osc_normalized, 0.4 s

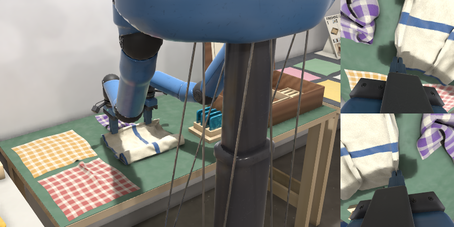R 588 -116 851, 4 0 -100, 100 -3 4, 2. L 595 54 852, 5 0 -100, -100 3 -5, 2. Base. Camera -855 792 1678, 74 -53 -42, -59 -81 -1

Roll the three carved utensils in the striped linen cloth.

[-0.086, 0.004, 0.192, 0.009, -0.070, 0.000, 0.94, -0.089, 0.005, 0.198, 0.002, -0.058, 0.000, 0.94, 0.000, 0.000, 0.000]
